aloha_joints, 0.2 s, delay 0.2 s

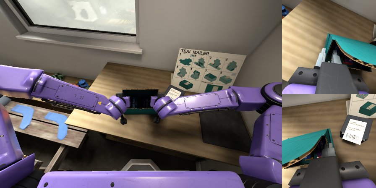R joints 101 42 69 133 -112 -95 133, 481 -97 136, 71 0 -70, -3 -100 -3, 2. L joints 127 31 48 135 -108 -76 140, 472 101 143, 70 0 -72, 4 -100 4, 24. Torso joints 726. Base. Head 0 52. Camera 126 0 635, 61 0 -79, 0 -100 0
[2.219, 0.534, 0.834, 2.348, -1.891, -1.329, 2.452, 0.25, 1.756, 0.728, 1.204, 2.316, -1.949, -1.656, 2.315, 0.02, 0.726, 0.000, 0.000, 0.000, -0.001, 0.908]

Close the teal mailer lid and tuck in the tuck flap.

[2.383, 0.892, 0.876, 2.426, -1.598, -1.108, 1.988, 0.32, 1.756, 0.726, 1.205, 2.309, -1.940, -1.651, 2.307, 0.00, 0.726, 0.000, 0.000, 0.000, 0.000, 0.908]
